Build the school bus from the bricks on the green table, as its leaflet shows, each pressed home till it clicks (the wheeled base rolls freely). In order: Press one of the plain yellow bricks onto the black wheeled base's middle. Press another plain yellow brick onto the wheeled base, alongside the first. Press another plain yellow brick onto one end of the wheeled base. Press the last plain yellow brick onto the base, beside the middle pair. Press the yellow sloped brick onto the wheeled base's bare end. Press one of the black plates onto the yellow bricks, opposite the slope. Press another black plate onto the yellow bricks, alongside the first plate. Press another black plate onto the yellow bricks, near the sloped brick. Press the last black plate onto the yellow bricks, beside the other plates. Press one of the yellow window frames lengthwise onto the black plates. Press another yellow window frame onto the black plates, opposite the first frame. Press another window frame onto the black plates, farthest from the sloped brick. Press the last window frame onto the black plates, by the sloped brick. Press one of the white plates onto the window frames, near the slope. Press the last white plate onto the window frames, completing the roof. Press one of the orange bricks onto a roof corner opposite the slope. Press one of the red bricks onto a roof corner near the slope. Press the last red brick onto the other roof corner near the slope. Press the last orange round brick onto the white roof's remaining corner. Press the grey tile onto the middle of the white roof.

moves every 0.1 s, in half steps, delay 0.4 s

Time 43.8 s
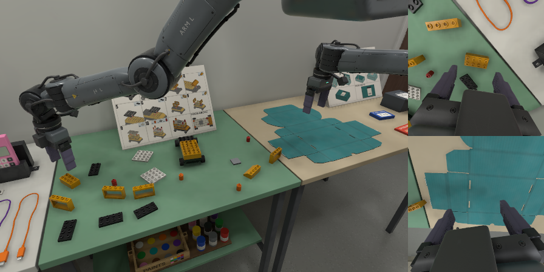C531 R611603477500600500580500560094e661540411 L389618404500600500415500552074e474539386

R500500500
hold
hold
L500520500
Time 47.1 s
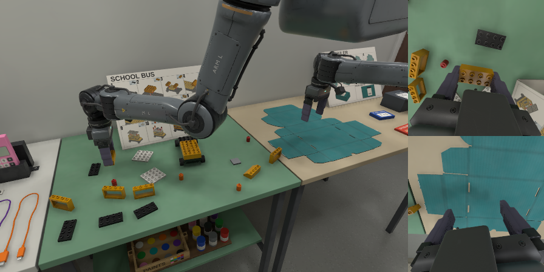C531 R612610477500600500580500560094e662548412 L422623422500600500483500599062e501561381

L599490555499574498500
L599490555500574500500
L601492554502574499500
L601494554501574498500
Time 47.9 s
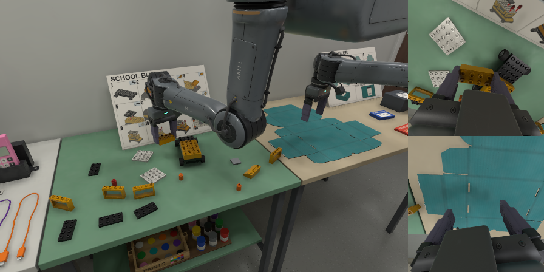C531 R612610477500600500580500560094e662548412 L467618446500600500584500554062e522565377

L515508511
hold
hold
L499508502
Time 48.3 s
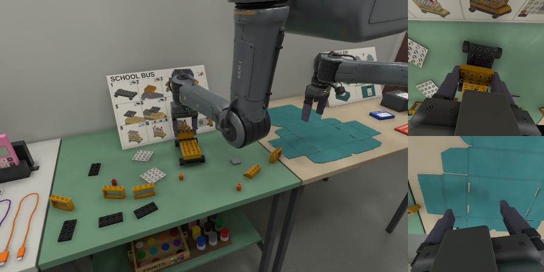C531 R612610477500600500580500560094e662548412 L483619455500600500597500524062e525565377

L499514504
L499518504
L500520500
L499516498
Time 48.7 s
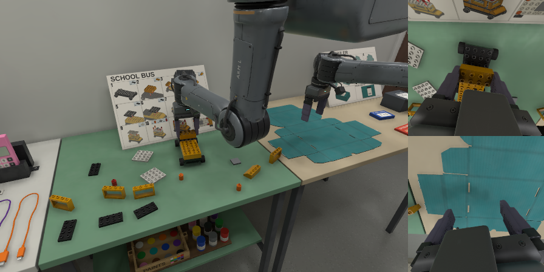C531 R612610477500600500580500560094e662548412 L484620456500600500597500524062e524565377

L501512498
L502508499
L500506500
L498504501
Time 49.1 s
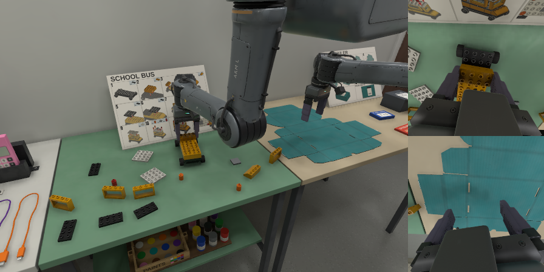C531 R612610477500600500580500560094e662548412 L484624456500600500597500524062e522565377

hold
L499504498
hold
hold
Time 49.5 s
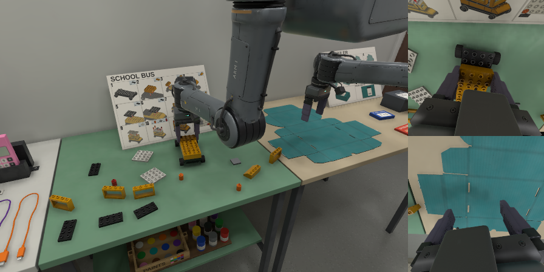C531 R612610477500600500580500560094e662548412 L484626456500600500597500524062e522565376

L499502498
L499498498
hold
L498500499
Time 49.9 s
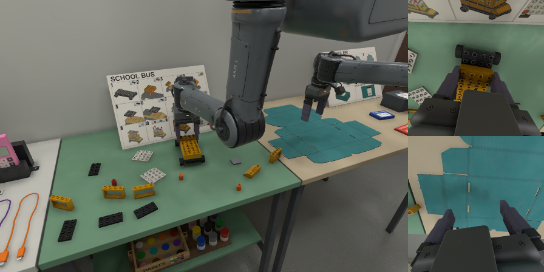C531 R612610477500600500580500560094e662548412 L484626456500600500597500525062e522565376

L498502501
L500504500
hold
hold
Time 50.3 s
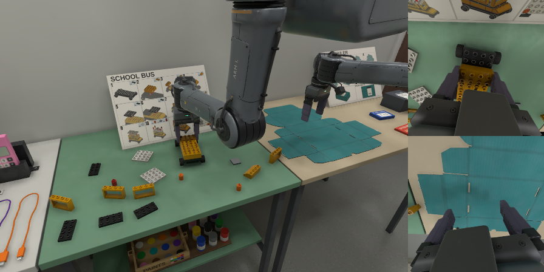C531 R612610477500600500580500560094e662548412 L484626456500600500597500525062e522565376

hold
hold
L500510500
L500518500
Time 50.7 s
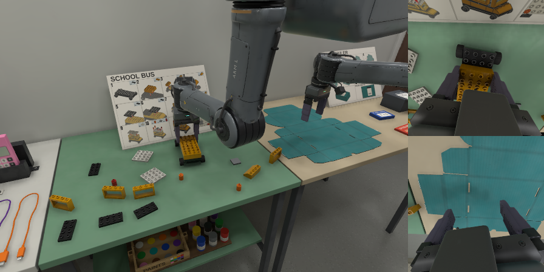C531 R612610477500600500580500560094e662548412 L484626456500600500597500524062e522565376

L501524496
L502528491
L502526491
L502522491
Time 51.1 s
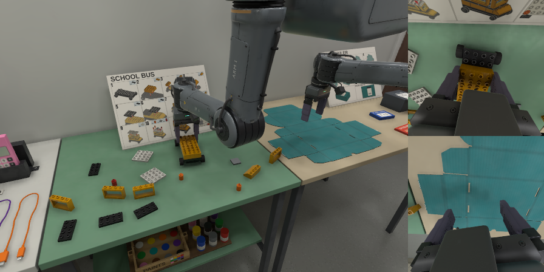C531 R611610477500600500580500560094e662548412 L484626457500600500597500524062e521565376

L502512491
L502504491
L501502496
L499500498
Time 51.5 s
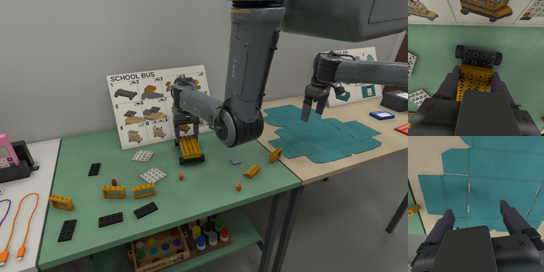C531 R611610477500600500580500560094e661548411 L483627457500600500597500524062e521565376

hold
hold
hold
L500500500500500500510
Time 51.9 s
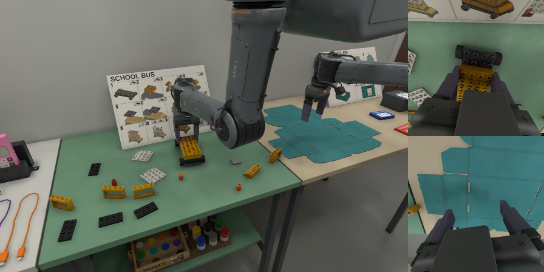C531 R612610477500600500580500560094e662548412 L484627456500600500597500524062e521565376

L500500500500500500509
hold
hold
hold
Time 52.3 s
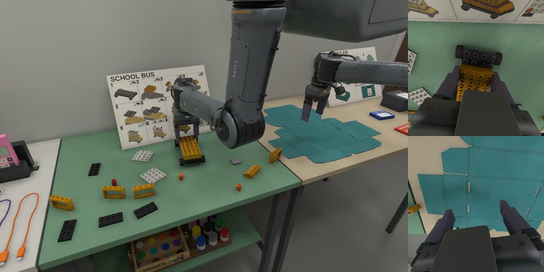C531 R612610477500600500580500560094e662548412 L484627456500600500597500525062e521565376

hold
hold
hold
L500482500
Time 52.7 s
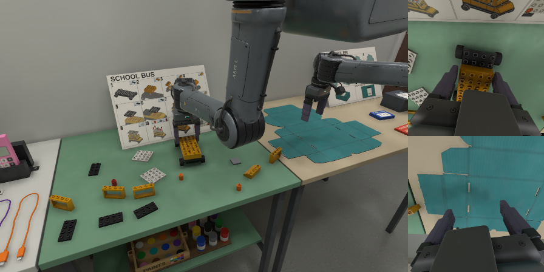C531 R612610477500600500580500560094e662548412 L484627456500600500597500525071e521565376

L504464499
L516460492500494500500
L534466479500488500503
L562482461500480500500e543500458
L585498445499472498500e542498431
L593508438499470498500e531494411
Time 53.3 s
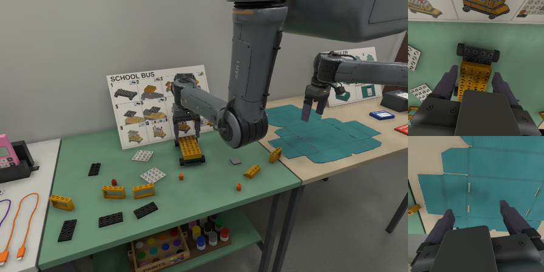C531 R612610477500600500580500560094e662548412 L484622456500600500597500525071e523565376

L595510438500470500500e513488408
L596512440500468500500
L596516440500468500500
L594518440499470498500
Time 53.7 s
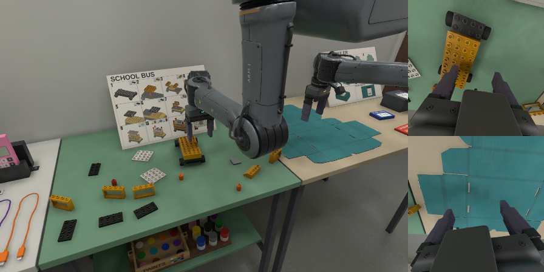C531 R612610477500600500580500560094e662548412 L499619446500600500591500542074e532565366

L592516441499470498500
L589514446500470500500
L580514450500474500500
L559512464499484498500
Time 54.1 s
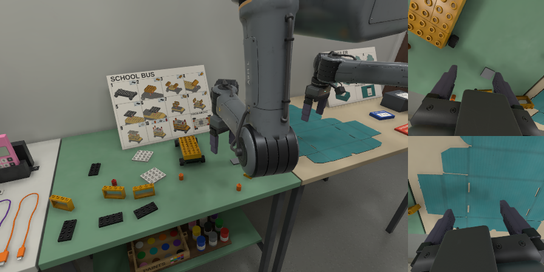C531 R612610477500600500580500560094e662548412 L521621433500600500578500562074e530561345

L540508477
L520504491
hold
L498500501
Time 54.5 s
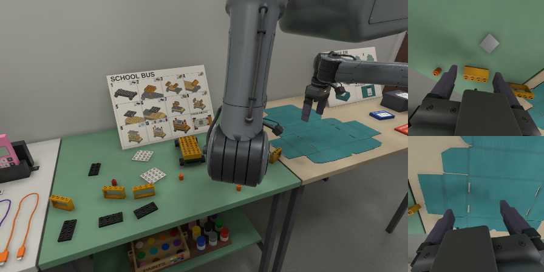C531 R611610477500600500580500560094e662548412 L539625420500600500564500577074e516557335

L500500500
L500502500
L500520500
L500538500
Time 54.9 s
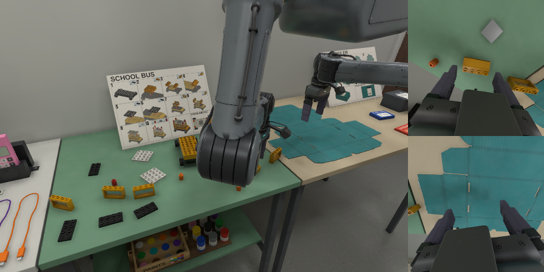C531 R612610477500600500580500560094e662548412 L543625418500600500563500577074e512557335

L500538500
L500530500
L502520499
L500512500
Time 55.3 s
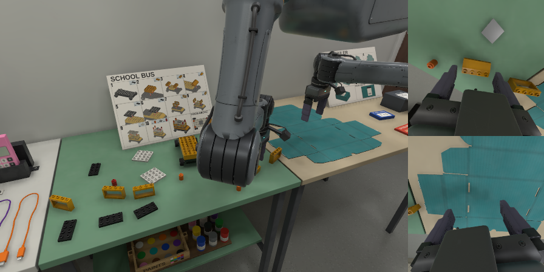C531 R612610477500600500580500560094e662548412 L543628418501600500563500577074e512557335

hold
L500502500
L500500500500500500478
L500500500
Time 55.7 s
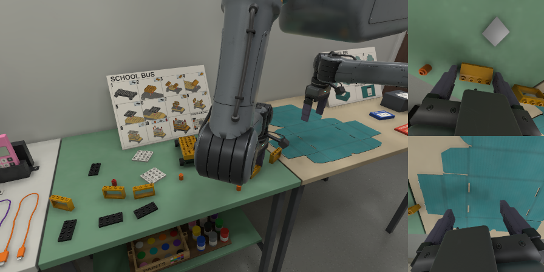C531 R612610477500600500580500560094e662548412 L543634418501600500563500577074e511557336

hold
hold
hold
hold
hold
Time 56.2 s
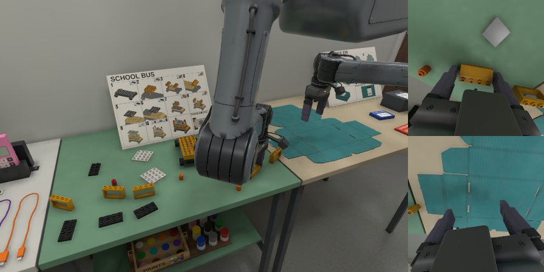C531 R612610477500600500580500560094e662548412 L543635418501600500563500577074e511557337

hold
L500484500
L497468503500502500500
L483460513500506500500
L464458528500514500500
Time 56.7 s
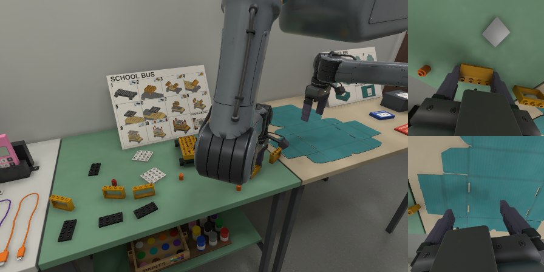C531 R612610477500600500580500560094e662548412 L543635418501600500563500577062e511557337

L437462550501522502500
L413470564501526502500
L402476569500530500500
L402478569500530500500
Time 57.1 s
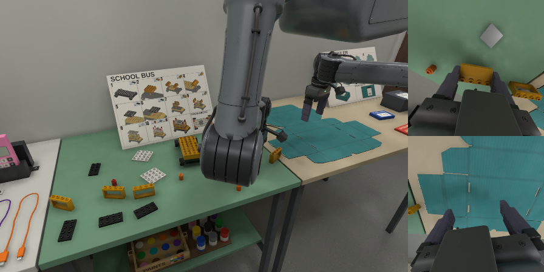C531 R612610477500600500580500560094e662548412 L540628420501600500566500575062e513557335

L401478573501530502500
L399480574501530502500
L399488574501530502500
L403496573501530502500
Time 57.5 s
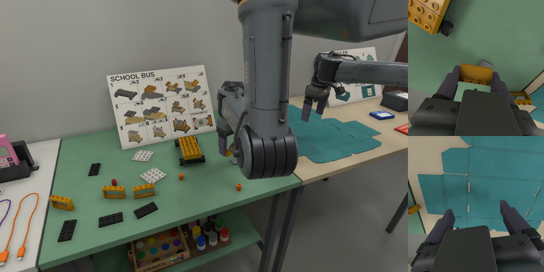C531 R612610477500600500580500560094e662548412 L522621434501600500580499560062e529561343

L406498568500530500500
L415500562500526500500
L438506547501514502500
L462512529501504502500
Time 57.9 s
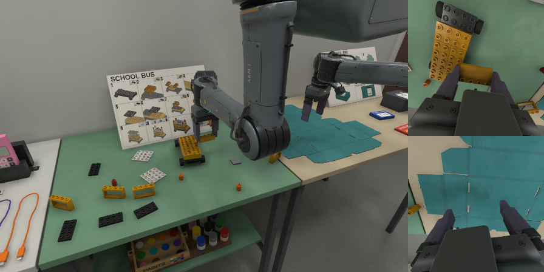C531 R612610477500600500580500560094e662548412 L500618450501600500592499540062e532565364

L482510511
hold
hold
hold
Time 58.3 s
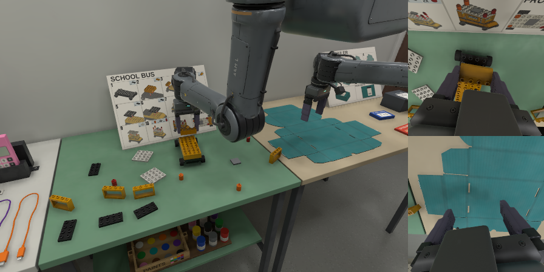C531 R611610477500600500580500560094e662548412 L483619462500600500597500525062e523564382

L499506502
L499512502
L499516502
L500520500
L501516498
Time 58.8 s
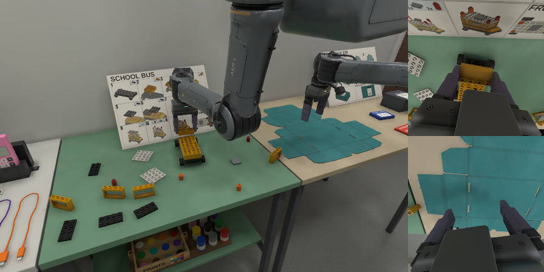C531 R612610477500600500580500560094e662548412 L482620463500600500597500525062e520564383

L501512498
L502510499
L500506500
hold
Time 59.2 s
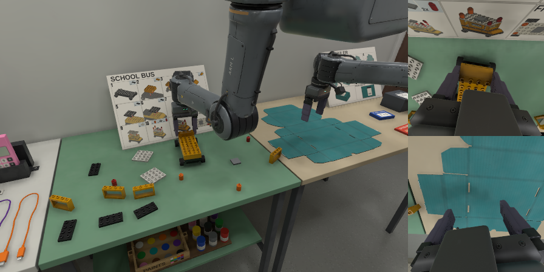C531 R612610477500600500580500560094e662548412 L482623464500600500597500525062e519564383

L500502500
L500504500
hold
hold
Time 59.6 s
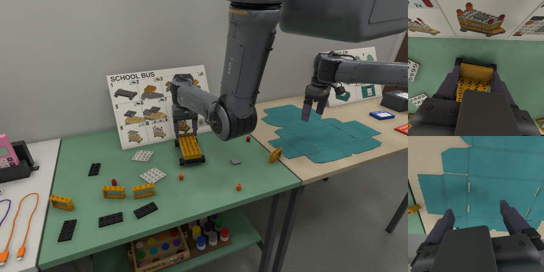C531 R612610477500600500580500560094e662548412 L482626463500600500597500525062e518564382

hold
L499498498500502500500
hold
L500500500
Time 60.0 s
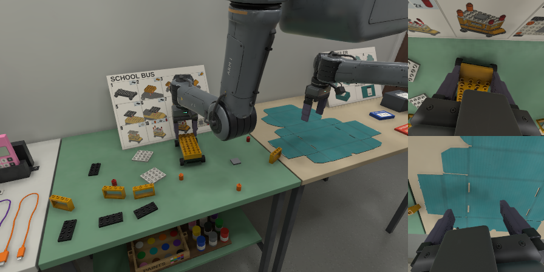C531 R612610477500600500580500560094e662548412 L482626463500600500597500525062e518564382

L500502500
L498502501
L500504500
hold
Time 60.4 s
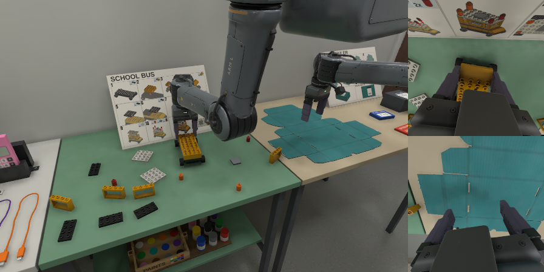C531 R612610477500600500580500560094e662548412 L482626463500600500597500525062e518564382

hold
hold
L499510498
L499518498
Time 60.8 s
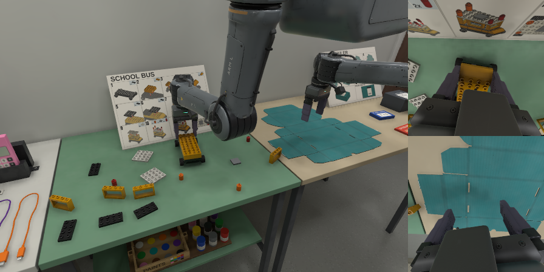C531 R612610477500600500580500560094e662548412 L482626463500600500597500524062e518564382

L501524496
L502528491
L502526491
L502522491
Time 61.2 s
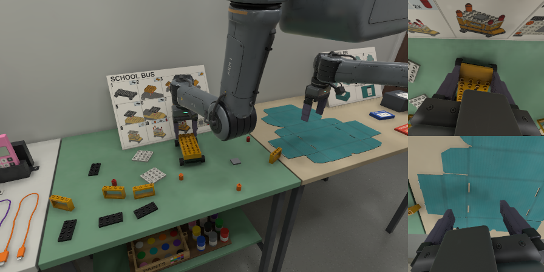C531 R612610477500600500580500560094e662548412 L482626464500600500597500524062e518564382

L501514489
L501504489
L500502494
L499502498
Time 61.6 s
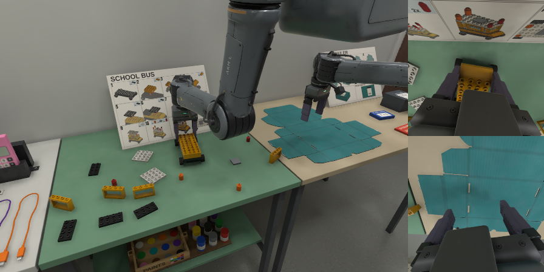C531 R611610477500600500580500560094e662548411 L482627464500600501597500524062e517564383

hold
hold
L499500498500500500510
L499500498500500500509
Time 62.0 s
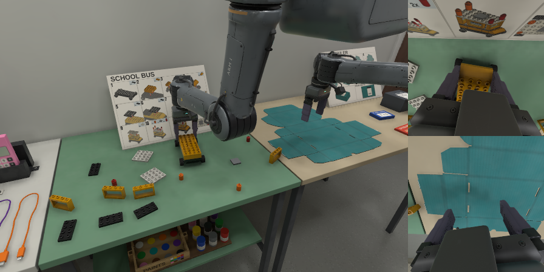C531 R612610477500600500580500560094e662548412 L482627463500600500597500524062e518564382

hold
hold
hold
hold
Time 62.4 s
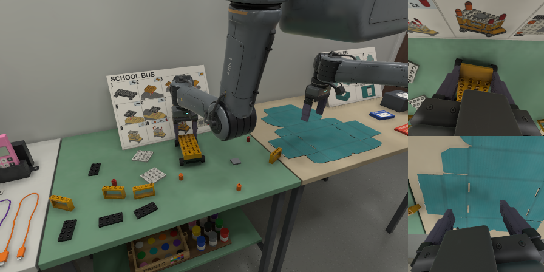C531 R612610477500600500580500560094e662548412 L482627463501600500597499524062e518564382

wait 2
L500482500
L498464499
L481460491
L460466480498500501460
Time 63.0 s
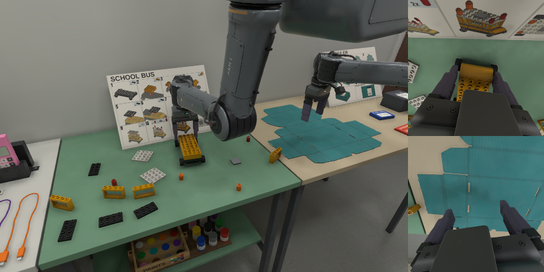C531 R612610477500600500580500560094e662548412 L482627463500600500597499525071e518564382

L428484463498502501460
L405500453500502500460
L395510445
L392510443501502502470
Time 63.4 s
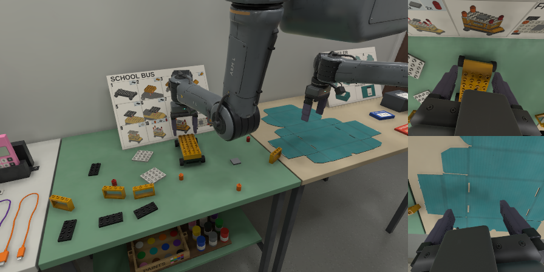C531 R612610477500600500580500560094e662548412 L480621462501600500597499524071e520564383

L392510443
L392510443
L392510443500502500500
L392510443
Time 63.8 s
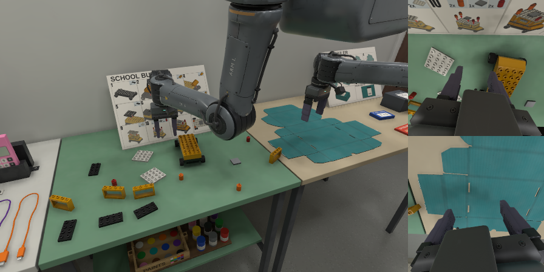C531 R612610477500600500580500560094e662548412 L461620452501600500597499524046e516564384

L392510443e417476493
L392510443
L397508446501502502500
L409508452
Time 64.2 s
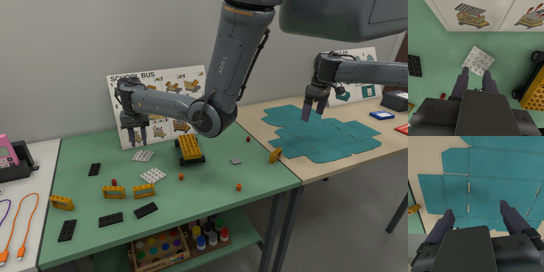C531 R612610477500600500580500560094e662548412 L437622440501600500598499522030e505562384

L433506464
L455504477
L479502489498500501500
hold
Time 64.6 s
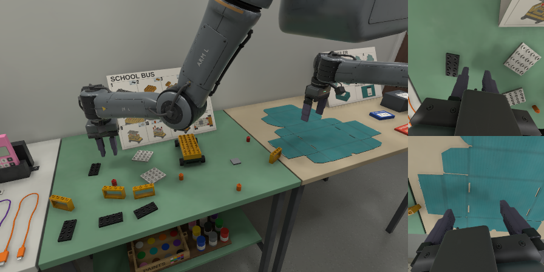C531 R611610477500600500580500560094e662548412 L413624427500600500598500521030e486555382

L500500500
hold
L500504500
L501520502
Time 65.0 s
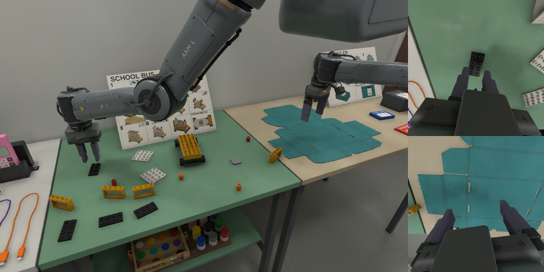C531 R611610477500600500580500560094e662548412 L402625422500600500598500521030e477550381

L502538501
L502540499
L500532500
L498520501
